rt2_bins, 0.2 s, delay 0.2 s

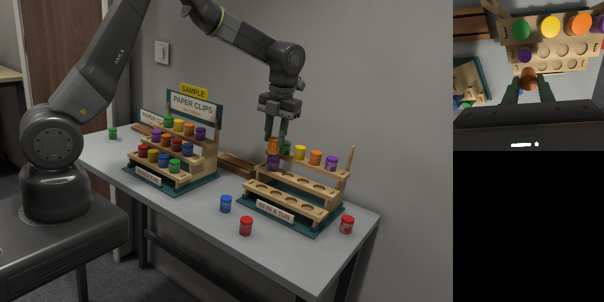R 556 -260 1023, 0 0 -100, 2 -100 0, 32. Base. Camera -256 -732 1358, 73 57 -38, 64 -76 9

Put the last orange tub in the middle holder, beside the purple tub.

0 133 121 110 128 128 128 188 128 128 128
